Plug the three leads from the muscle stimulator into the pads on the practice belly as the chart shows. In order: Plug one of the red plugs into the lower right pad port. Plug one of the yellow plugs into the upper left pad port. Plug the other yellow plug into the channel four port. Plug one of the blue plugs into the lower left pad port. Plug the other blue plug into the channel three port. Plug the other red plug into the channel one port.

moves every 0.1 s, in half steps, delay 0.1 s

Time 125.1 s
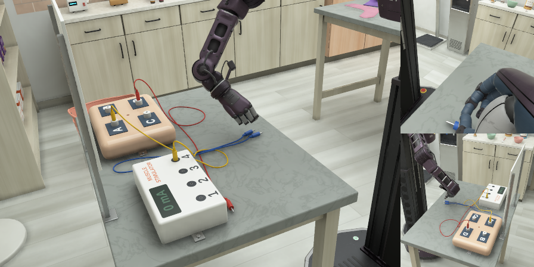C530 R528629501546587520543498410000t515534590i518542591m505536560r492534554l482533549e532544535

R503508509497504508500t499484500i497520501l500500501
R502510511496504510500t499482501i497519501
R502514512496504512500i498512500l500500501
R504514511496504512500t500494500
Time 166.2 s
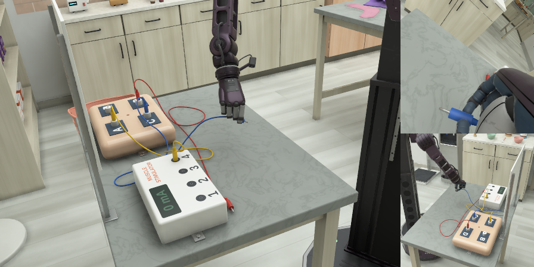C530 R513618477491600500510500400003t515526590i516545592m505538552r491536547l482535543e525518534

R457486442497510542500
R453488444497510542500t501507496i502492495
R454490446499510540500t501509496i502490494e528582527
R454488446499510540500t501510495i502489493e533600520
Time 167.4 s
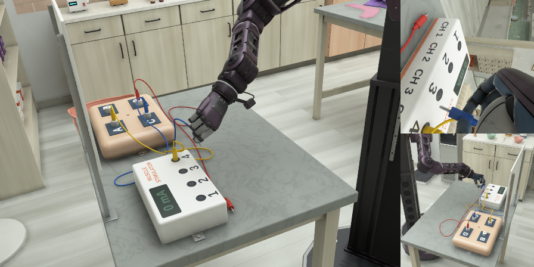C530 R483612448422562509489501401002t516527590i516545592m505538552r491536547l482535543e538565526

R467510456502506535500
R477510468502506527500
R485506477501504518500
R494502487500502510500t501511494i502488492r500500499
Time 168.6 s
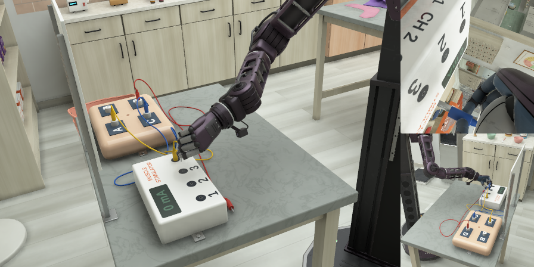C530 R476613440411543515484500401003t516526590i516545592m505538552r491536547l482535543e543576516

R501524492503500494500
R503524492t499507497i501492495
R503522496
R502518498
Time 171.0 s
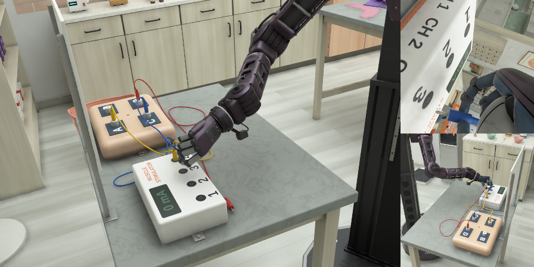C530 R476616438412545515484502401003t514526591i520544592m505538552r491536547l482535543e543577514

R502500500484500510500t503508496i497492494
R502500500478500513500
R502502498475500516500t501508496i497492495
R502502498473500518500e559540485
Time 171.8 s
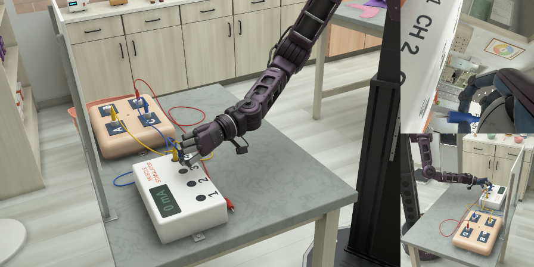C530 R476616438405532505486472405002t513526591i519544592m505538552r491536547l482535543e560588509

R502500498493500505500t503508496i500492495
hold
hold
Rt501508496
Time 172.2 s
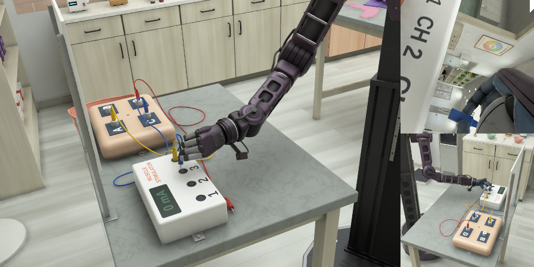C530 R477617438404529503487467406003t514526591i516545592m505538552r491536547l482535543e560588509

hold
R500498500504500499500
R502498500509500497500e511506496
R504500501513500494500
R504500499520500491500
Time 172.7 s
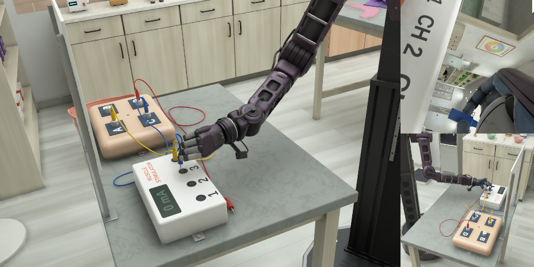C530 R477617438405530504486471405003t514526591i516545592m505538552r491536547l482535543e562589508

R504500501522500489500
R504500501520500489500
R504502501513500492500
hold
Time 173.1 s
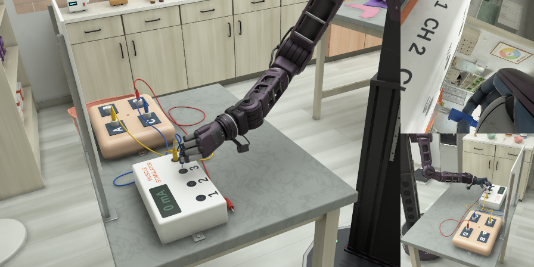C530 R477617439407536509485484402003t514526591i516545592m505538552r491536547l482535543e557586512

Rt500508497
hold
hold
hold
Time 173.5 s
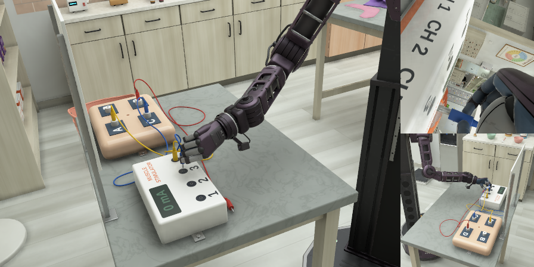C530 R477617439407537509485486402003t514526591i516544592m505538552r491536547l482535543e556586512

R498500498502500498500
R499504496507500497500
R497508493507500495500
R497510493507500495500
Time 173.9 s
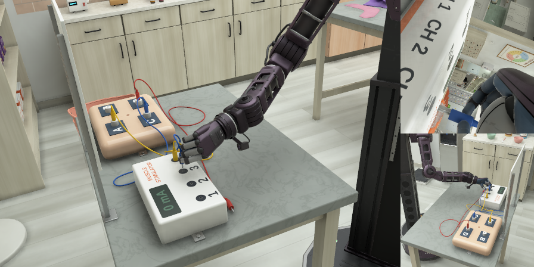C530 R477618438408538510485488402003t513526591i516544592m505538552r491536547l482535543e554585512

R499512496
R501512496
R502510498
R502508498t501509496i502490494
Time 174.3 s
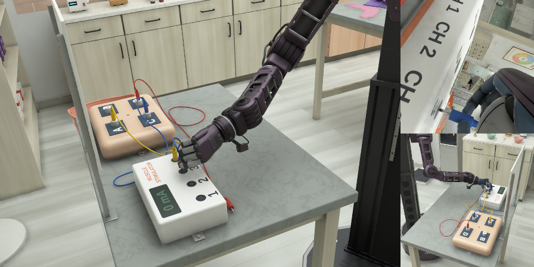C530 R476620438408539511484491402003t513526591i516545592m505538552r491536547l482535543e554585510

R502508500t502510495i502489493
Rt503512495i503488492
Rt503513494i503486491
Rt503515493i503485489
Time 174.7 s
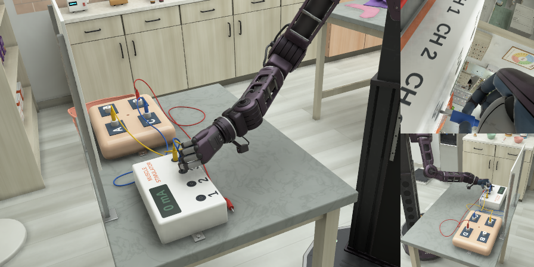C530 R477620438408539511484490402002t512526590i516545592m505538552r491536547l482535543e554585510

Rt504516492i504484488
R500500500
R500490500
R500480500
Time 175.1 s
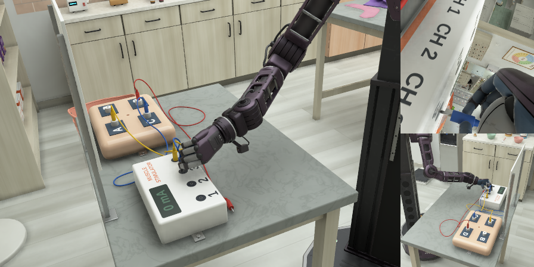C530 R476620438409539511484491402002t512526590i516544592m505538552r491536547l482535543e553584511

R502474498t503514493i503486490
R502476500t502510496i502490494
Rt502508497i502491495
hold
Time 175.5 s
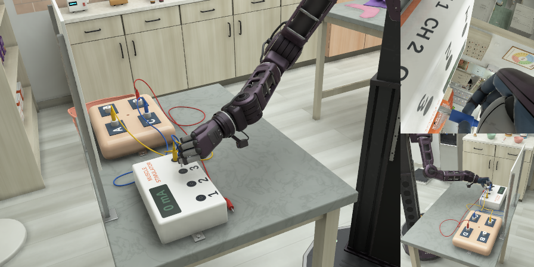C530 R476616438409539511484491402003t513526591i516544592m505538552r491536547l482535543e552583512

hold
R506504499498500500500
R508508499496500499500
R510514502496500499500
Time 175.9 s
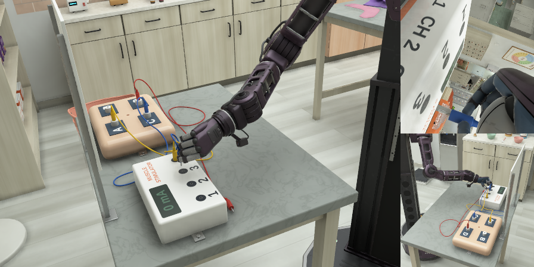C530 R477616438409539510484490402003t513526591i516544592m505538552r491536547l482535543e553583512

R506516501
R504518499498500500500
R502518498
R502512498
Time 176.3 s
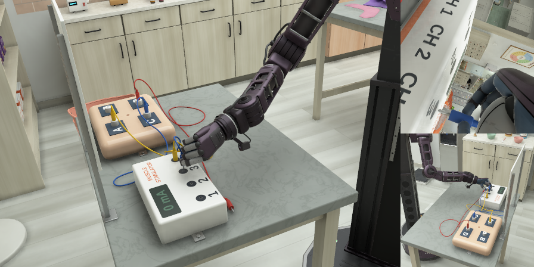C530 R478619438409540510484488402003t513526591i516544592m505538552r491536547l482535543e555585511

R502510500t501509496i502490494
Rt502511495i502489492
Rt503512494i503488491
Rt503514493i503486490
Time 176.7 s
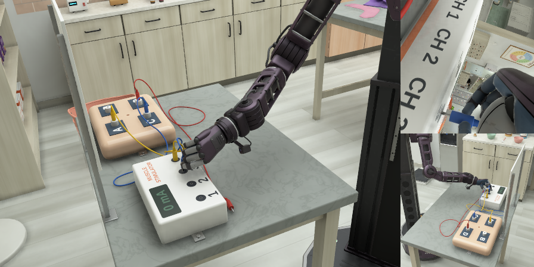C530 R478621438409540510484488402002t512526591i516544592m505538552r491536547l482535543e556586510

Rt503515493i503485490
Rt504516491i504484488
hold
R500502498500500498500t504518491i504483487
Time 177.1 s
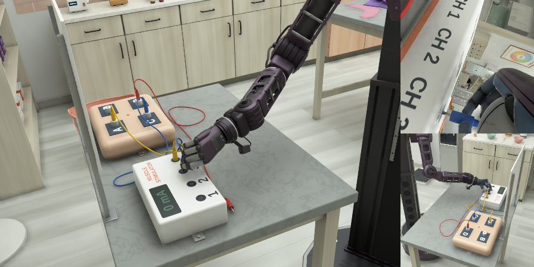C530 R478621438409540510484488402002t512526591i516544592m505538552r491536547l482535543e556586510

R498504500499500494500
R498506500498500489500
R498506502498500486500t504518490
R498508500500500488500
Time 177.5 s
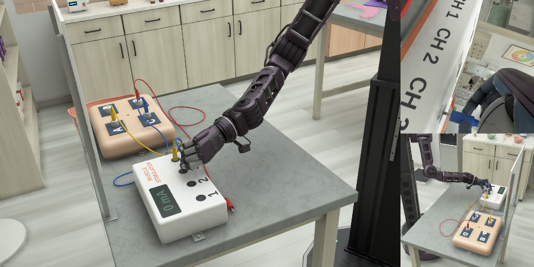C530 R477621438411544509484488402002t512526591i516544592m505538552r491536547l482535543e553584511

R498508500
R500512500
R502514500
R502514500
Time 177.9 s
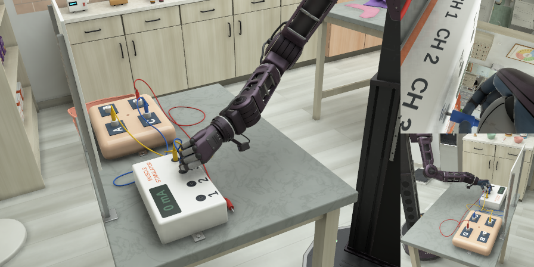C530 R477622438412547509483488402002t512527590i516545593m505538552r491536547l482535543e552584511

R502512502500500500500
hold
hold
hold
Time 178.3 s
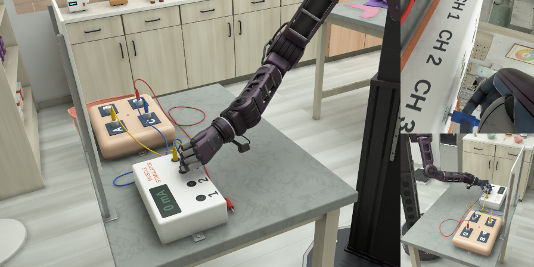C530 R477623438412547509483487402002t511527590i516545592m505538552r491536547l482535543e553584511

R500514502
R500518502
R499522504
R499522504
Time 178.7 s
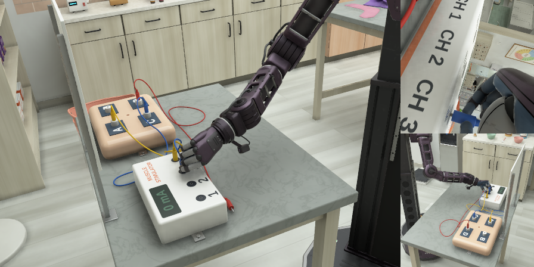C530 R477624438412547509484487402002t511527590i516545592m505538552r491536547l482535543e553585510

hold
Rt506516492i504482486
R500506500
R500498498
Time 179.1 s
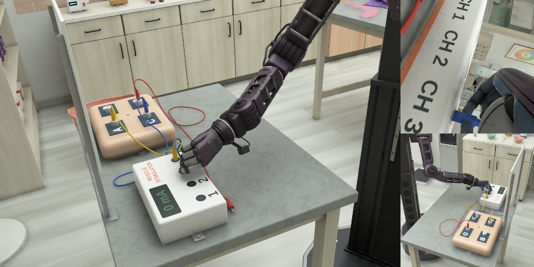C530 R477624438412547509483487402002t511527590i516545593m505538552r491536547l482535543e554585510

R502496498
R502498498
hold
hold
R502502498
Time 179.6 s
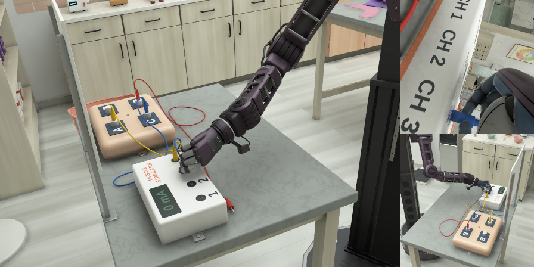C530 R477624438412547509483488402002t512527590i516545592m505538552r491536547l482535543e553584511

R502506498t504513494i503486490
Rt501505498i501495497
Rt500499500i500501500
Rt501497500i500503500
Rt501495500i500505500
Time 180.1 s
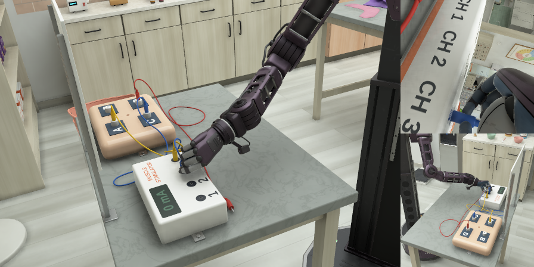C530 R477624438412547509483488402004t511526590i516546593m505538552r491536547l482535543e553585510

Rt501490501i498513499m500499504r500499503l500500502
Rt501494500i498511499m500498506l500499503
Rt502500500i499506499m500499506r500498506l501498505
Rm500500505r500499503l500499503
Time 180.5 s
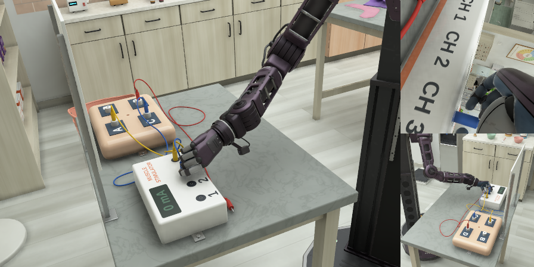C530 R477624438412547509483488402017t513518591i514558592m505536557r492535549l482534545e554585510

R506496499t501503500m500500504
R512492498m500500503r500500502l500500501
R525486498t500501500m500500502r500500503
R533478497r500500502l500500501
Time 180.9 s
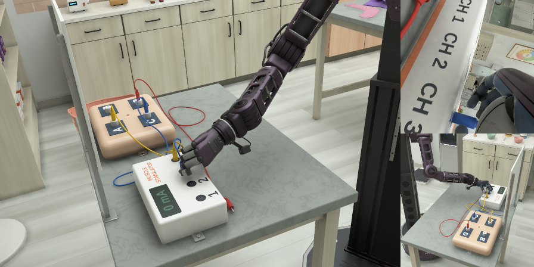C530 R478624438412548509483488402013t514521591i514558591m505536561r492534553l482533548e554585512

R541464497r500500502l500500501
R545454495l500500501
R546444493l501500501
R543442495l501500501
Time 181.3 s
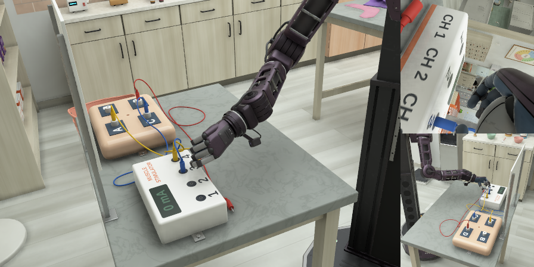C530 R486617437412547509483488402013t514522591i514558591m505536562r492534555l482533549e555583516

R533450497
R521466497500500500500l500500501
R511482498
hold
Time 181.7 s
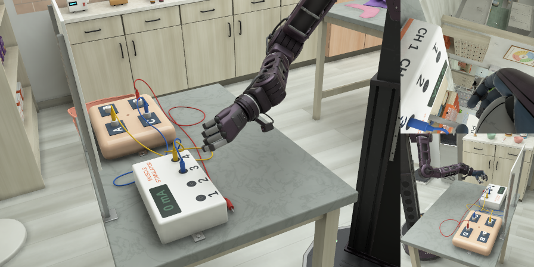C530 R492608437413548509483488402013t514521591i514558591m505536562r492534556l482533550e554582519

hold
R500500498
hold
R500500498500500498500
R503500496499504494500
R505500495498508488500
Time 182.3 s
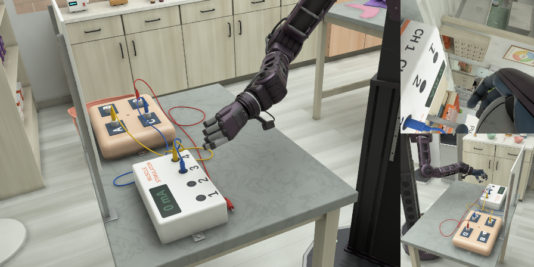C530 R492608437413549509483488402013t514521591i514558591m505536562r492534556l482533550e554582519

R507502493495514479500
R507502493495518471500
R508504491496520465500
R508504491496522463500
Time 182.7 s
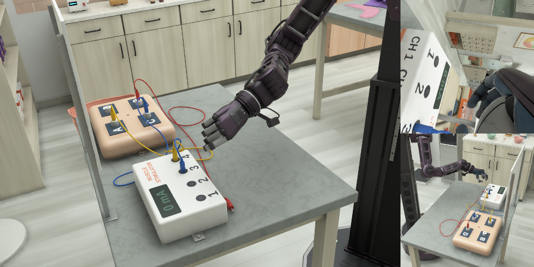C530 R493609436425564516470489405013t514521591i514558591m505536562r492534556l482533550e552582515

R508506491496522463500e485502467
R510506491494522465500e487502467
R510506491494522465500
R510508491492522464500
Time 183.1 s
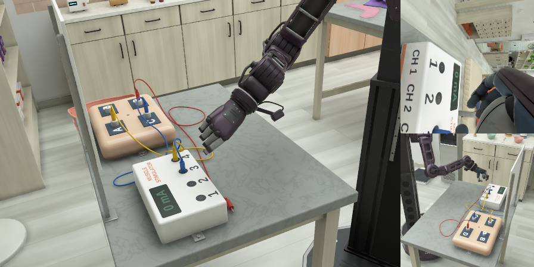C530 R496611434445581523454495411013t514521591i514558591m505536562r492534556l482533550e550583508

R508508491489522466500
R509512493485522469500
R511514494480524472500
R513518494476524474500
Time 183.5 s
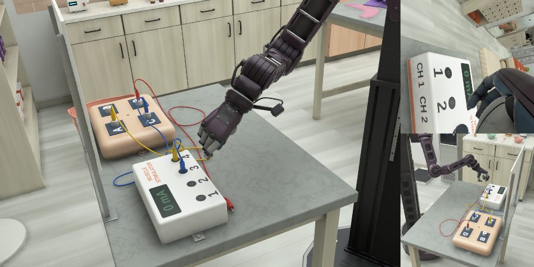C530 R498613433468592521441498420013t514521591i514558591m505536562r492534556l482533550e551585503

R513520494476524476500
R511520496476522476500
R511520496476522476500
R511520494474524475500
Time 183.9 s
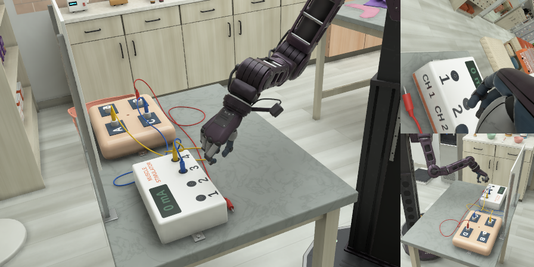C530 R500618432487599508428496430013t514521591i514558591m505536562r492534556l482533550e555588502

R513520494476524476500
R513520494474524475500
R513520494475522478500
R513522496473522479500
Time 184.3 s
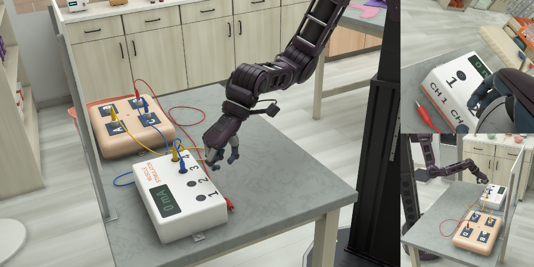C530 R503622430503600492418498443013t514521591i514558591m505536562r492534556l482533550e561590500

R515526496473524479500
R515528496470524483500
R513530496468524485500
R513530496467522489500
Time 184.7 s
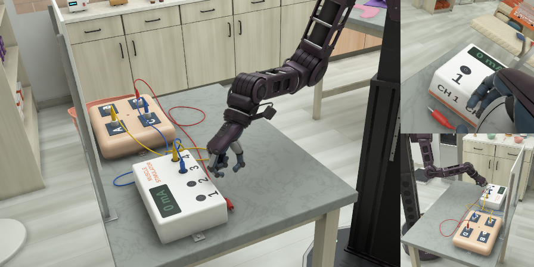C530 R506627429512595471409499457013t514521591i514558591m505536562r492534556l482533550e568593500

R512528498471522489500
R511524498477518492500
R509516497483512495500e517502507
R506510499488508496500e504500511
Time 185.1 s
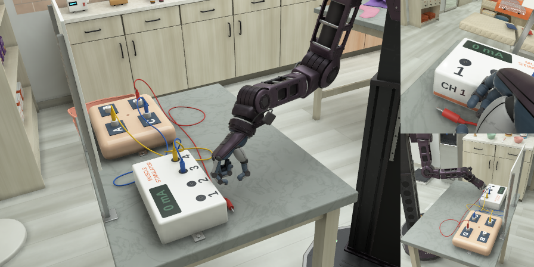C530 R508631428513588454405498469013t514521591i514558591m505536562r492534556l482533550e575594500

hold
hold
hold
R501500496502506500500
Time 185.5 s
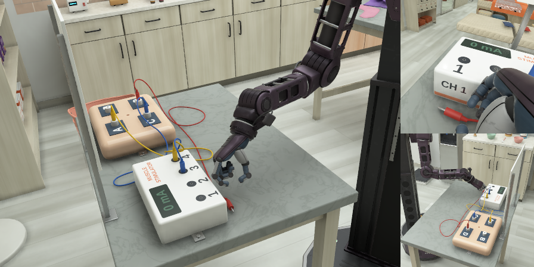C530 R508632428513586451404498471013t514521591i514558591m505536562r492534556l482533550e575594501

R499502494500516500500e515504484
R500502490500526500500e525506474
R500502488500534502500e530506466
R500502486500538502500e533508457
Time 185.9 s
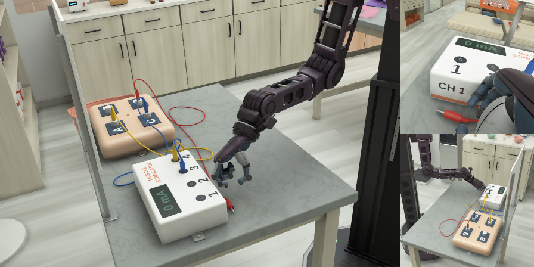C530 R507632426506586450401498486013t514521591i514558591m505536562r492534556l482533550e579595497

R500504486500540500500e532506455
R498504488500540500500e530504452
R498504488502540500500e526500452
R498504488502540500500e522498451
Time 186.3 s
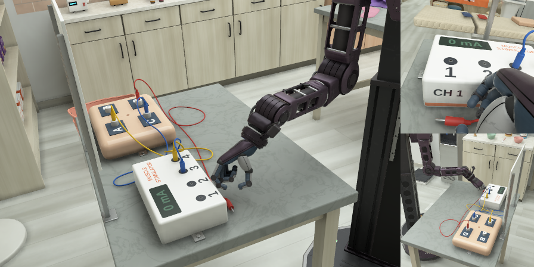C530 R506633424492586450401498512013t514521591i514558591m505536562r492534556l482533550e584596488

R500504486502538500500e518496452
R498504486500536502500e509496457
R496510487500534500500e500496464
R492520489500524500500e485496479
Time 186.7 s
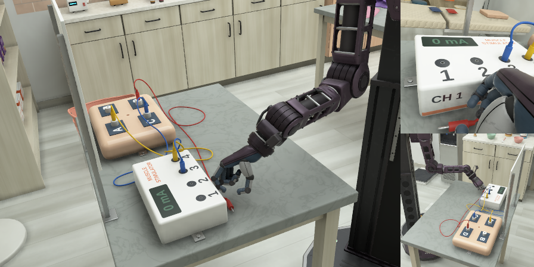C530 R505634422480586454407498536013t514521591i514558591m505536562r492534556l482533550e586595479

R489532492500514500500e474498496
R490534496e473500506
R492532497e476500508
R494526497e480500509
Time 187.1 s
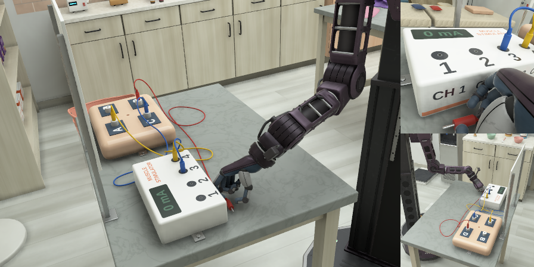C530 R504640421477586455410498543013t514521591i514557591m505536562r492534556l482533550e583595479

R494520497e480498509
Rt501505500i501495501e485498506
hold
R497504495i500496500
